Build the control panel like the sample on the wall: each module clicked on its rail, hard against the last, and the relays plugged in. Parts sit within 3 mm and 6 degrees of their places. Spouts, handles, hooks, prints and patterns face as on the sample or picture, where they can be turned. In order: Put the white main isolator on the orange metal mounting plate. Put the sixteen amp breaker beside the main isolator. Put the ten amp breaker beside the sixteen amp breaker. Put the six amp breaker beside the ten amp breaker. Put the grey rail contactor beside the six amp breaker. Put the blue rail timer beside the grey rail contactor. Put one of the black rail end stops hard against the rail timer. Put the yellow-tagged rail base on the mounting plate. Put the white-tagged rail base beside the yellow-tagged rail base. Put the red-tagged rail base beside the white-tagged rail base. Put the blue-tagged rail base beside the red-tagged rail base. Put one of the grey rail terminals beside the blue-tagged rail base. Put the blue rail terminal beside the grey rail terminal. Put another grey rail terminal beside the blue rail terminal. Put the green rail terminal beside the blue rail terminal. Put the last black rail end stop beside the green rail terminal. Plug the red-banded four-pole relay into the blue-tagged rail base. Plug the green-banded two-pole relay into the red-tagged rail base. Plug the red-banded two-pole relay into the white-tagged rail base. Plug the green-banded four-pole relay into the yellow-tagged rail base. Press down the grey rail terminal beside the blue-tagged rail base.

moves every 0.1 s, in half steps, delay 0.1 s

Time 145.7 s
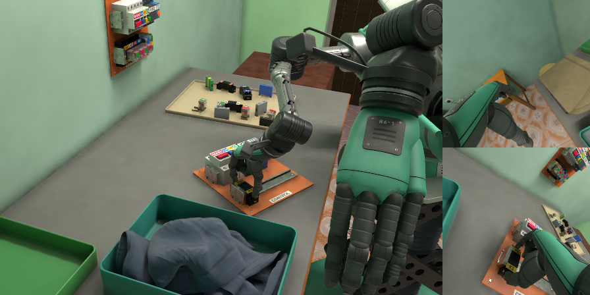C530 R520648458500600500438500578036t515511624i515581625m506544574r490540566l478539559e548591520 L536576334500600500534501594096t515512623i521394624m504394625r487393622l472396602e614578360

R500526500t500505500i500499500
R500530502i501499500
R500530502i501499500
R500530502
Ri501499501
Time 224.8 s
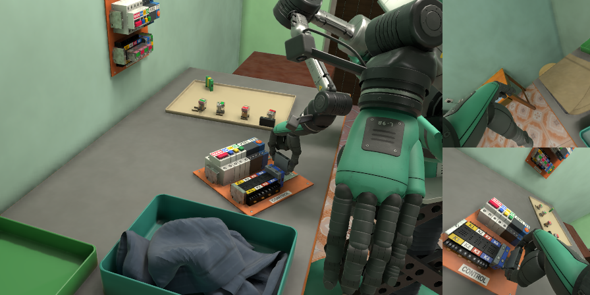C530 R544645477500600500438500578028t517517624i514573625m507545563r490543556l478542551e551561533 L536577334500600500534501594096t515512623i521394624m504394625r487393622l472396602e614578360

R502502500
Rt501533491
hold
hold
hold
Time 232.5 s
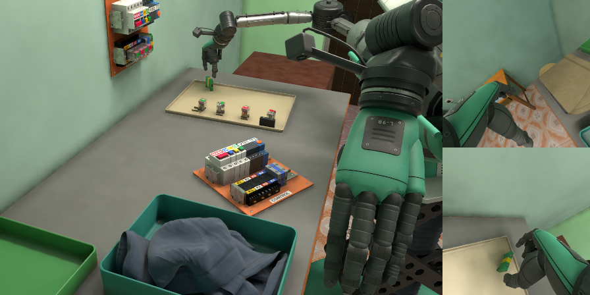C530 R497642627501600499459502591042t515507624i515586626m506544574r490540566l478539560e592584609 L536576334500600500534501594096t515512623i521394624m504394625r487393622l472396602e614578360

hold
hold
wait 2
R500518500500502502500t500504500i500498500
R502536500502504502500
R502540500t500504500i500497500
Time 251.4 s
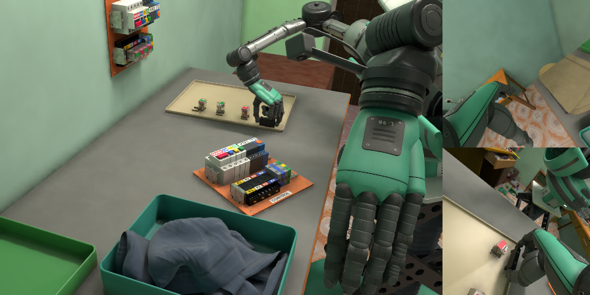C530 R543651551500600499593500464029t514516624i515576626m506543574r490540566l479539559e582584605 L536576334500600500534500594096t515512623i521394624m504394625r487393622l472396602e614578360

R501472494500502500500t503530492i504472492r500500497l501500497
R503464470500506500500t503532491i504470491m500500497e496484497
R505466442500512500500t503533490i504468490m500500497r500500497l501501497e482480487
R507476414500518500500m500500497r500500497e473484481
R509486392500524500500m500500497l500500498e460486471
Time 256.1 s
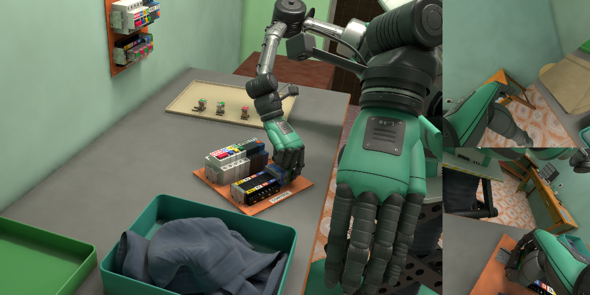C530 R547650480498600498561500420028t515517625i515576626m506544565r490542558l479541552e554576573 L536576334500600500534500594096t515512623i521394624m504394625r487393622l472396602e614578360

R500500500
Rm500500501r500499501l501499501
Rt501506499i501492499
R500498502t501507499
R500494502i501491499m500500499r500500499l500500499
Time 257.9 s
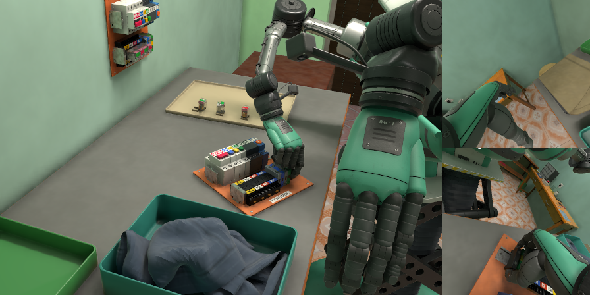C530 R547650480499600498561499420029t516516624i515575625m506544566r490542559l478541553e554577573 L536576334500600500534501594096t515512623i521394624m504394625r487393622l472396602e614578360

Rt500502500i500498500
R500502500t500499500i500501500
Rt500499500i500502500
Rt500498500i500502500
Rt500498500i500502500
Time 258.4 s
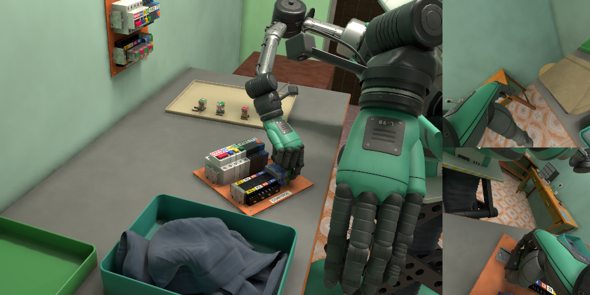C530 R547650480499600498561500420032t516514624i515577626m506544566r490542559l478541553e554577573 L536577334500600500534500594096t515512623i521394624m504394625r487393622l472396602e614578360

Rt500497500i500503500
Rt500498500
Rt500499500i500502500
Ri500502500m500500504r500498503l500499502
R502498500t500501500m500500506l500499504
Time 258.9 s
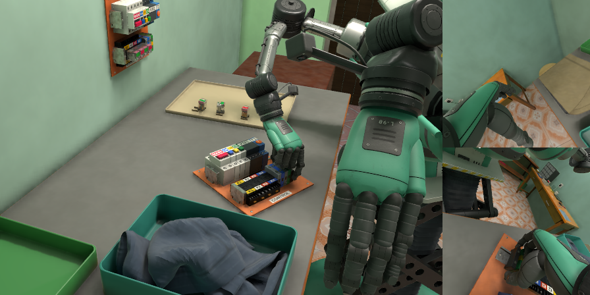C530 R547650480498600498561500420036t515512624i515580626m506544566r490542559l478541553e554577573 L536576334500600500534500594096t515512623i521394624m504394625r487393622l472396602e614578360

R502488500m500500506r500499503
R500478500m500500505r500500502l500500503e504482501
R502470500500498498500r500500502
R504468501r500500502l500500502
R502478500502498498500r500500502
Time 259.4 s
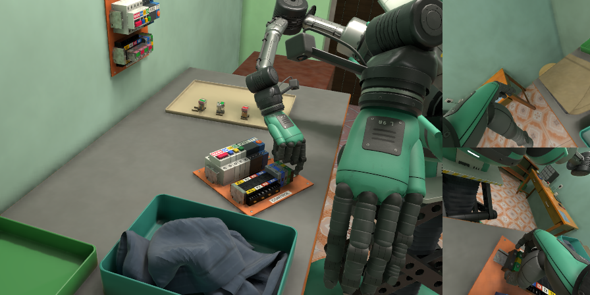C530 R548644480499600498561499421035t515512624i515581626m506544574r490540563l478540558e554574573 L536577334500600500534500594096t515512623i521394624m504394625r487393622l472396602e614578360

Rr500500502
Rr500500502l501499501
hold
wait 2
R500498500t499506500i500494500
R500496500t499511500i500489500
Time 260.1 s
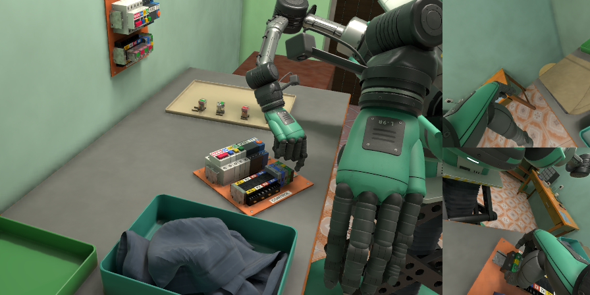C530 R548643480500600499562500421034t515513624i515580626m506544574r490540566l479539560e554573573 L536576334500600500534501594096t515512623i521394624m504394625r487393622l472396602e614578360

Rt499512500i500488500
Rt500511500i500487500
Rt501510500i501488500
Rt500509500i500493500
Rt500504500i500495500
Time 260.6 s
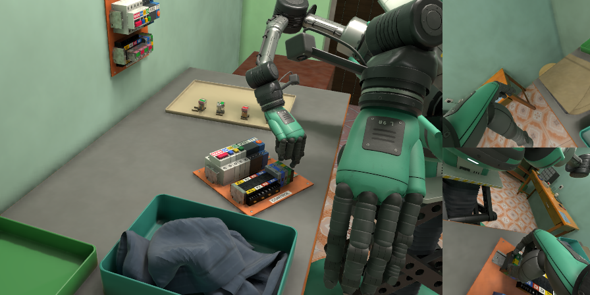C530 R547643480500600499562500421008t515530625i515562626m506544574r490540566l479539560e554573573 L536576334500600500534500594096t515512623i521394624m504394625r487393622l472396602e614578360

Rt500504500
Rt501502499i501495499
Rt500502500i500499500
hold
R500502502
R500504502i500501500
R500508500
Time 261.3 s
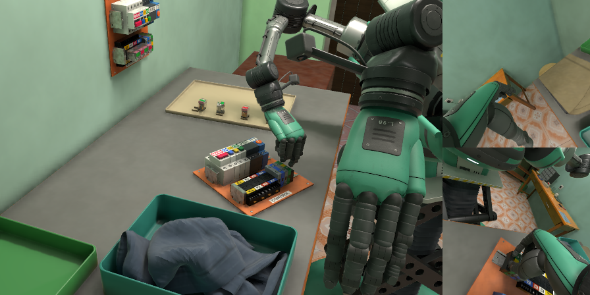C530 R547643480500600499562500421003t515533625i516560626m506544574r490540566l479539560e554574573 L536576334500600500534500594096t515512623i521394624m504394625r487393622l472396602e614578360

R502512500
R502516500
R500520500
R500524500
R498528502
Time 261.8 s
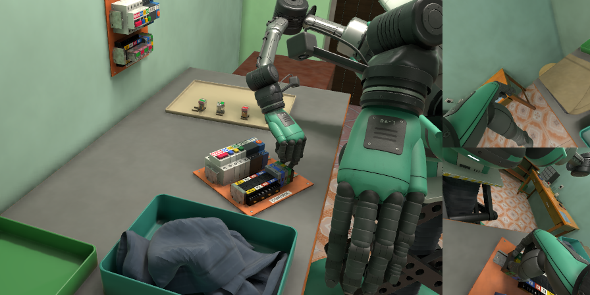C530 R548645480499600499562500421004t516532625i516559625m506544574r490540566l479539560e554574573 L537576334500600499534501594096t515512623i521394624m504394625r487393622l472396602e614578360

R498530502i499503500
R500532502t499502499
hold
R500532502498500498500i499503501
Rt500504499i500500501
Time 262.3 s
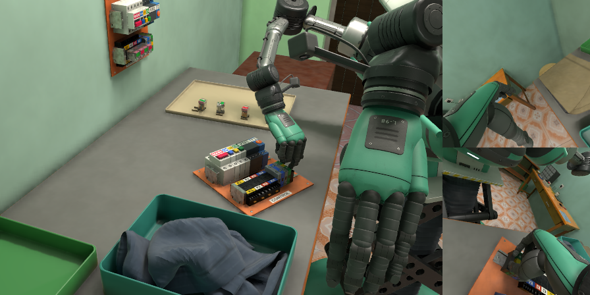C530 R548645480499600499562500421005t515532624i516559624m506544574r490540566l479539560e554575573 L537576334500600499534501594096t515512623i521394624m504394625r487393622l472396602e614578360

Rt501509498i501495499m500500498r500500498l500500498
R498530502t500512497i501492497
R498518502t500505499i500500499
R500506502t499490501i499515502m500499500r500500501l500500501e500496498
R504494499t499478501i498527503m500500502r500500502
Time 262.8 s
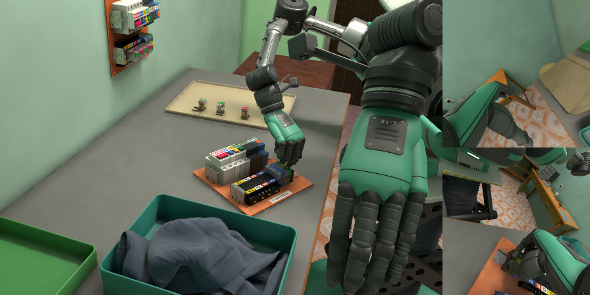C530 R547645480499600499562500421000t516535623i516555623m506544572r490540564l479539558e554574573 L536576334500600499534501594096t515512623i521394624m504394625r487393622l472396602e614578360

R504488499t499475501i499525501
R502488498t500482500i500519500
R500490500t500493500i500506500
Rt500499500
Ri500498500
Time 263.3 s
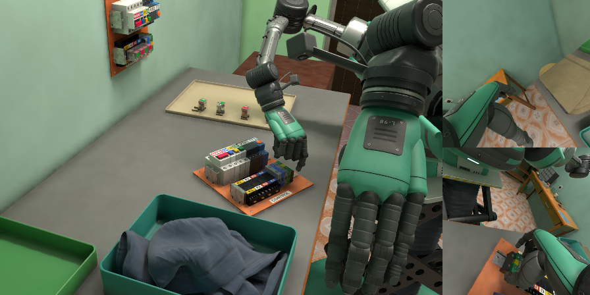C530 R548643480500600499562499421039t515510624i515584626m506544574r490540566l479539559e555573573 L536576334500600500534501594096t515512623i521394624m504394625r487393622l472396602e614578360

hold
hold
R500514500502500500500
R498526498
R498530498
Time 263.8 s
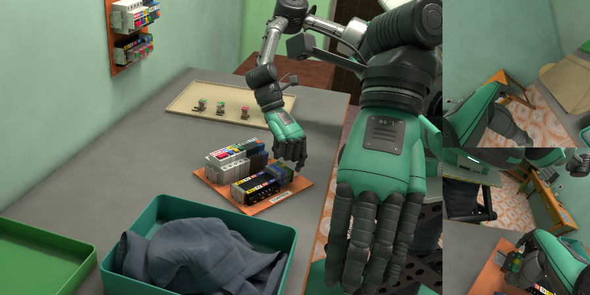C530 R547645480500600500562500421037t515511624i515582625m506544574r490540566l479539559e554574573 L536576334500600500534501594096t515512623i521394624m504394625r487393622l472396602e614578360

R500526500
R502516500
hold
R500500500
hold
hold
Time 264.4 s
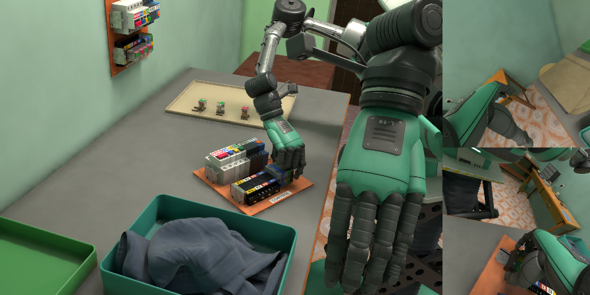C530 R547649480500600500562500421037t515511624i515582625m506544574r490540566l479539559e553576572 L536576334500600500534500594096t515512623i521394624m504394625r487393622l472396602e614578360

hold
Rt500504500i500495500
hold
Rt500504500i500495500
Rt500504500i500495500
Rt500504500i500495500
Rt500504500i499500500
Rt500502500i500497500
Rt500503499i500495499m500500497r500500498l500500498
Rt501504499i501494499r500500497
Ri501494499m500500497l501500497
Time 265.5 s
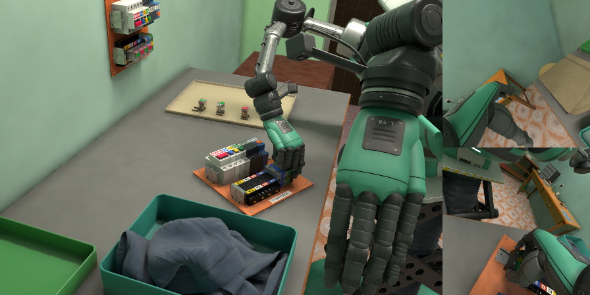C530 R547649480500600500562500421029t515516624i515577625m506544573r490540565l479539558e553576572 L536576334500600500534501594096t515512623i521394624m504394625r487393622l472396602e614578360

Rm500500497r500500497l501501498
Rt500504500m500500497
Rr499501498l500501499
R500498502
R500496502
R500494500
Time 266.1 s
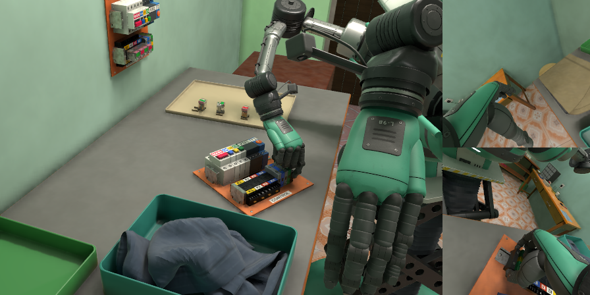C530 R547649480500600500562500421029t515517624i515577625m506544569r490541561l479540555e553576572 L536577334500600500534500594096t515512623i521394624m504394625r487393622l472396602e614578360

R500492500
hold
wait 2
Rt500502500i500497500
Rt499500500i500501500
Rt500499500
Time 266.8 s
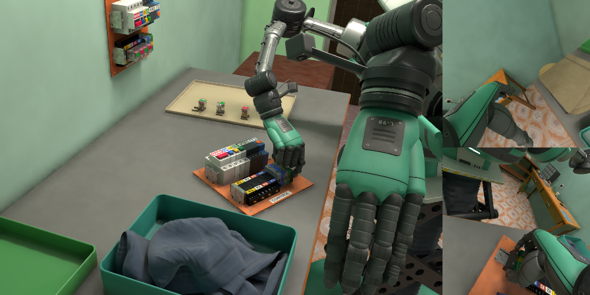C530 R547648480500600500562500421030t515516624i515577625m506544568r490541561l479540555e553576572 L536576334500600500534500594096t515512623i521394624m504394625r487393622l472396602e614578360

Rt500498500i500502500
Rt500497500i500502500
Rt500497500i500503500
Rt500497500i500503500m500500502r500500502l500500501
Rm500500504l500500502
Rm500500504
Rm500500503r500500502l500500502
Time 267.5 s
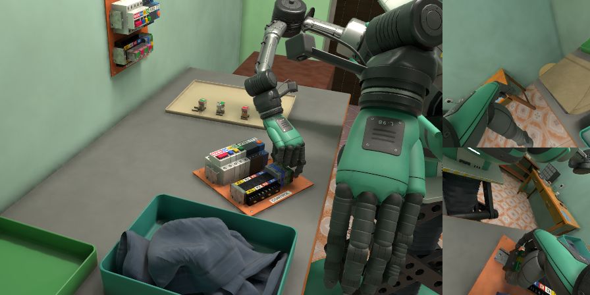C530 R547648480500600500562500421036t515512624i515582625m506544572r490541563l478540557e553576572 L536577334500600500534500594096t515512623i521394624m504394625r487393622l472396602e614578360

R502494500m500500502r500500502
R502482500r500500502e504488503
R500474500r500500502l500499501e505484505
R500472500e505486505
R502478500l501499501e504490503
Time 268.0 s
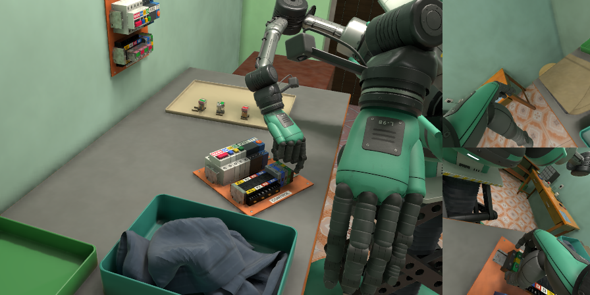C530 R547644480500600499562500421036t515512624i515582625m506544574r490541566l478540559e554574573 L536576334500600500534500594096t515512623i521394624m504394625r487393622l472396602e614578360

hold
R500498500
hold
hold
R498488510500504500500t500505500i500495500
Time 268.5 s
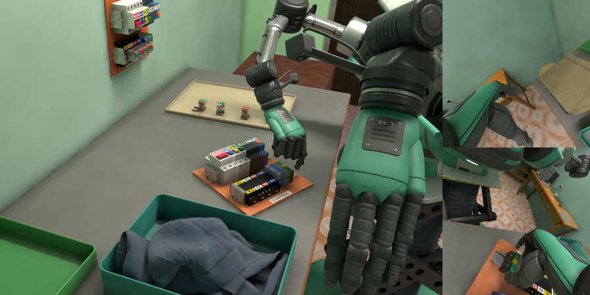C530 R547642480500600500562500421036t515512624i515582625m506544574r490541566l479539559e554573573 L536577334500600500534500594096t515512623i521394624m504394625r487393622l472396602e614578360

R496478524500508500500
R491474547500516500500i500495500
R483478572502524500500e546492568
R477484596502532500500t500504500i500496500m500500498r500500498l500500498e566496581
R472488611502536500500t500499500i500499500m500500501r500499500l500500501e577508587
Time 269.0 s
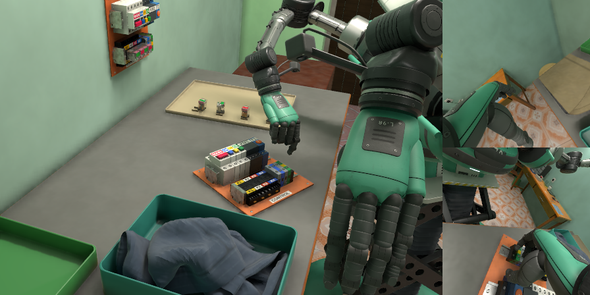C530 R544637495500600500546500411028t515517624i515576625m506544573r490541566l479539559e565571588 L536577334500600500534500594096t515512623i521394624m504394625r487393622l472396602e614578360

R471494619502540498500t500504499i500495499m500500499r500500499l500500499e588520587
R473498621502540498500t501500500i500501500m500500502r500500501l500500501
R471500621502540498500t500501500m500500501
R471500621502540498500t500499500
R471500621504542499500
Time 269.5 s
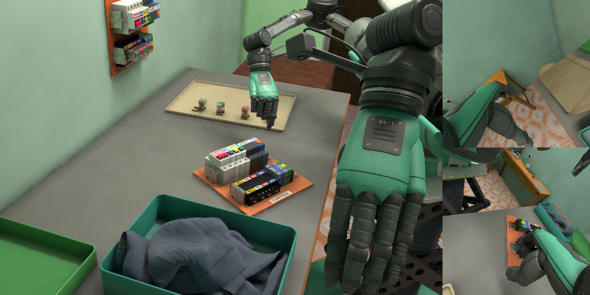C530 R536636527501600500511500401026t515518624i515575625m506544574r490540566l478539559e589581608 L536576334500600500534500594096t515512623i521394624m504394625r487393622l472396602e614578360

R471500621504542499500
R469504623502540498500
R469510619502540498500
R473516605502534498500
R480520586502528498500
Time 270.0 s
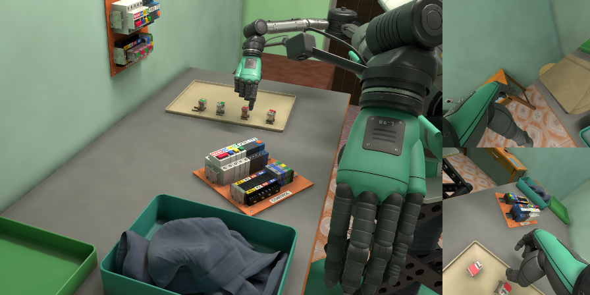C530 R529638559503600500474501403027t515518624i515576625m506544574r490540566l478539559e607591614 L536576334500600500534500594096t515512623i521394624m504394625r487393622l472396602e614578360

R487524557502518500500
R491524531502510500500
R496516514
R497506504502502500500
R500500500
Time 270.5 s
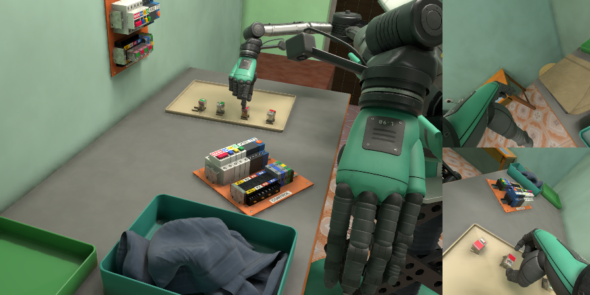C530 R527643567503600501465502406027t515518624i515576625m506544574r490540566l478539559e610592614 L536576334500600500534500594096t515512623i521394624m504394625r487393622l472396602e614578360

hold
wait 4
R500500498
hold
hold
hold
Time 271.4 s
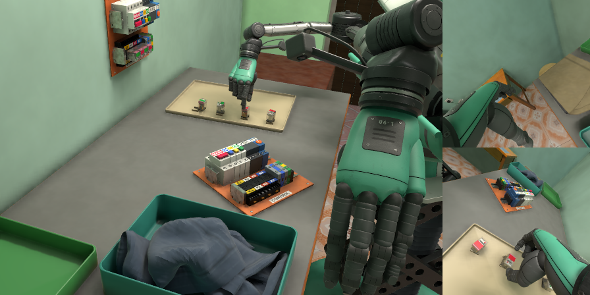C530 R527643567503600501465502406027t515518624i515576625m506544574r490540566l478539559e610592614 L536576334500600500534500594096t515512623i521394624m504394625r487393622l472396602e614578360

R500514500498502498500t500505500i500495500
R500530500498504498500
R500534500498504498500i500495500
R500528500t500504500i500495500
R500516500i500495500
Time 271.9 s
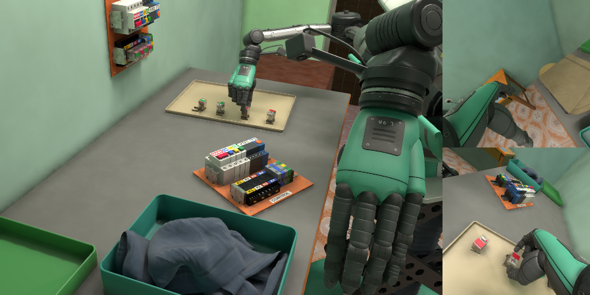C530 R527650567505600500463502407019t515523624i515570626m506544574r490540566l478539559e609592614 L536576334500600500534501594096t515512623i521394624m504394625r487393622l472396602e614578360

Rt500503500i500495500
R500500500t500503500i500495500
Rt500503500i500495500
Rt500499500i500499499
Rt500503499i500495498m500500499r500500499
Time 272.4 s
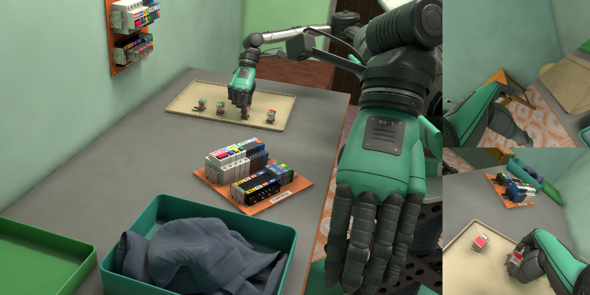C530 R527650567505600500463502407014t515525624i515565626m506544574r490540566l478539559e609592614 L536576334500600500534501594096t515512623i521394624m504394625r487393622l472396602e614578360

R500498500t501508498i501491497m500500497r500500497l501500497
R500484500t501511498i501491498
R501466496500502500500m500500497r500500497
R499446484500510500500m500500497r500500497l501501498
R495432467500520502500t500509498m500500497l501501498
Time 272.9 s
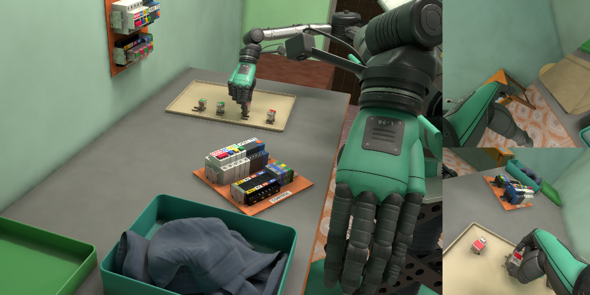C530 R527644565505600500460502408013t515526624i515564625m506544571r490540562l479539556e610592614 L536576334500600500534501594096t515512623i521394624m504394625r487393622l472396602e614578360

R489430440500536502500m500500497r500500497l500500498
R487436413500550502500m500500497r500500497l500500498
R488454395502560502500
R489472389500566502500m500500497r500501497l500501498
R493484388498568502500
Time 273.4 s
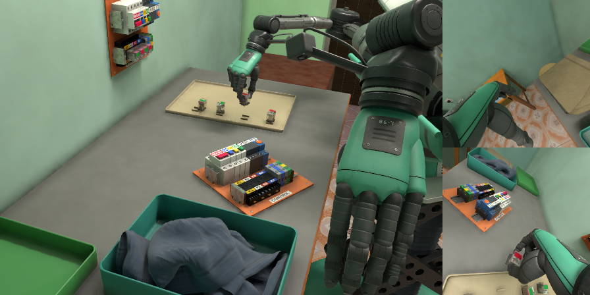C530 R523630542503600499423502436013t515527624i515564625m507544566r490540558l479540553e603588613 L536576334500600499534501594096t515512623i521394624m504394625r487393622l472396602e614578360

R497492390498568502500m500500497l500501498e413450472 Le500500502
R501498391500568502500
R503498389502570502500m500501498r500501499l500501499
R508500386500572502500
R512498386499572504500e372430364
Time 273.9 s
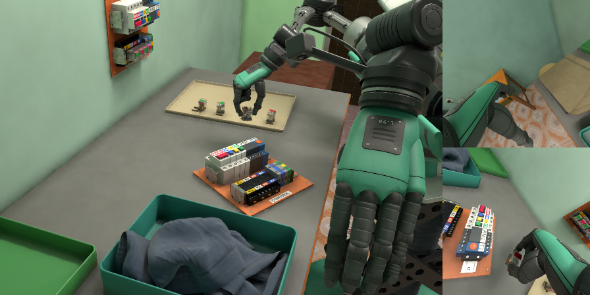C530 R524629512502600499400502494013t515527624i515564625m507545563r490542556l478542551e573572596 L536576334500600499534501594096t515512623i521394624m504394625r487393622l472396602e614578360

R518500387499572504500r499501499e388438339
R522502386502572502500e406458323
R526506387502572500500e429480319
R532512390500570500500e462480320
R532524402500562500500e485488340
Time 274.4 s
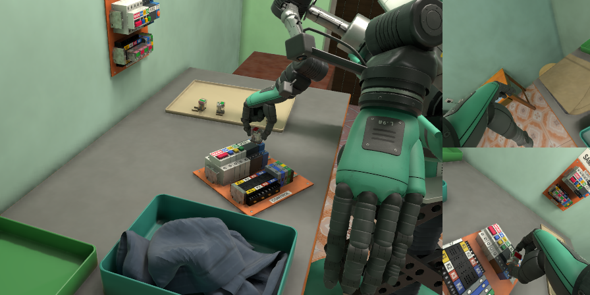C530 R529630482500600500418500557013t515527624i515564625m507545563r490542556l478542551e551561549 L536577334500600499534501594096t515512623i521394624m504394625r487393622l472396602e614578360

R529532420502552500500
R523534447500534500500
R512534474498518500500
R504522490
R502510498
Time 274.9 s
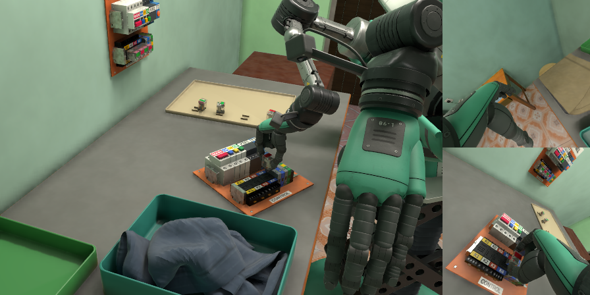C530 R534638469500600501438499578013t515527624i515564625m507545563r490542556l478542551e550566529 L536577334500600500534500594096t515512623i521394624m504394625r487393622l472396602e614578360

hold
hold
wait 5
R500498502
hold
hold
